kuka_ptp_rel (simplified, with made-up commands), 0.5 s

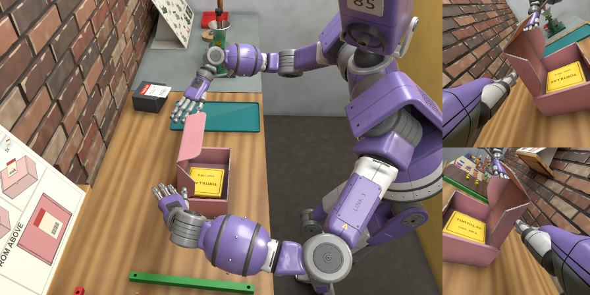R joints 54 43 -20 86 87 -68 -52, 545 -221 911, 14 21 -97, 46 85 25, 29, tips 55 104 75, 26 141 100, 5 153 102, -17 145 98. L joints 63 51 -38 82 100 -60 -57, 552 226 910, 13 -22 -97, -43 86 -25, 28, tips 55 -104 74, 26 -140 101, 4 -153 102, -18 -145 97. Torso joints 452. Base. Camera 395 828 1752, 4 -73 -69, -100 -4 -1

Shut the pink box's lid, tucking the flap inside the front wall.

R: PTP_REL {A1 1.10, A2 -2.57, A3 -2.76, A4 2.92, A5 -4.20, A6 1.14, A7 5.66}
R: GRIP(28.5)
L: PTP_REL {A1 1.42, A2 -3.14, A3 -2.65, A4 3.83, A5 -5.44, A6 1.92, A7 7.19}
L: GRIP(27.8)
